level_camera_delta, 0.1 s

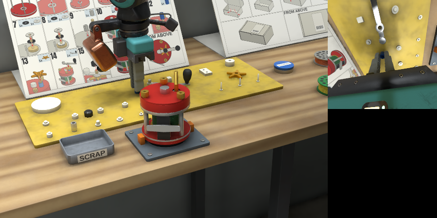R -76 483 1077, 1 100 0, 41 0 -91, 13. Base. Camera 515, -1 45 89, 100 3 0

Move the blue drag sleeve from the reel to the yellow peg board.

R500503500500500501514 B500500500
